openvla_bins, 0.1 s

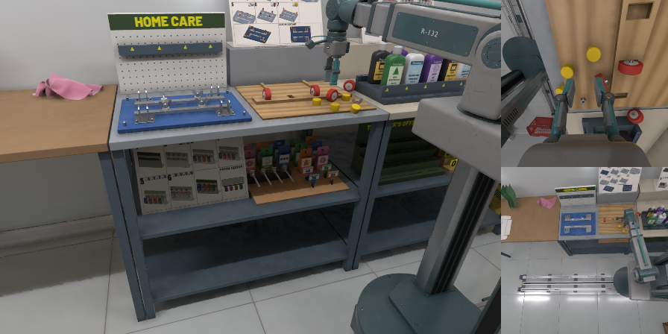R 286 -313 1176, -2 87 48, -26 -47 84, 34. Base. Camera 1202, 1 -87 -49

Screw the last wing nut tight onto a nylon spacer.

148 131 135 128 129 128 90 128 128 128
